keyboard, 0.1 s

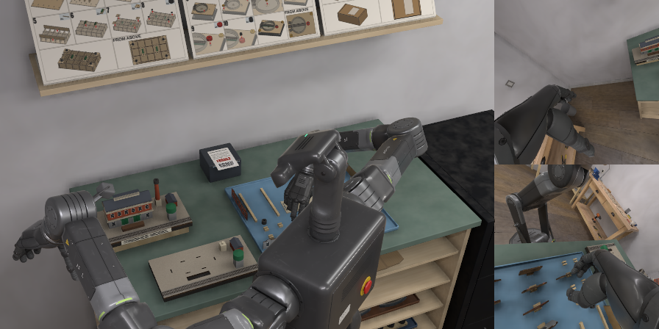R 186 1365 1552, -2 100 0, -45 -1 -89, 30, tips 15 24 124, 23 69 125, 6 69 125, -10 41 66, -21 39 59. L -372 952 932, 0 100 0, 83 0 -56, 96, tips 15 12 123, 21 -106 124, 4 -106 125, -13 -107 122, -28 -104 102. Base. Camera 1454, 1 60 80, 100 -1 0

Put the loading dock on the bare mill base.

R> d27 f2 w10 e6 x1
